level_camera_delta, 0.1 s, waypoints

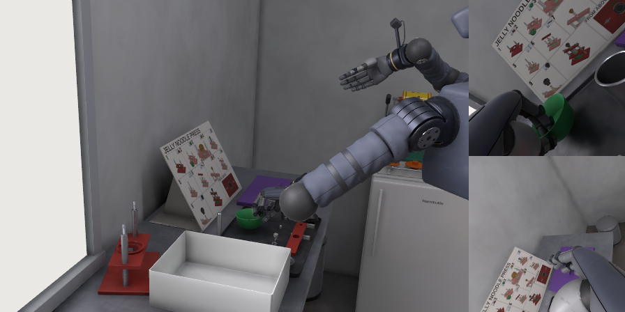R 358 207 1540, -92 38 -6, 6 30 95, 96, tips 15 -12 123, 21 106 124, 4 106 125, -13 107 122, -28 104 102. L 114 650 1438, -37 93 -6, 89 34 -31, 0, tips 15 -40 124, 24 -54 126, 7 -56 125, -10 -40 58, -21 -40 53. Base. Camera 711, 1 30 95, 100 -4 0

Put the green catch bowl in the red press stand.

R501499500t500500500 L482494491500491500500t502484494i498507497m499509496r500499499l500500500 B500500499
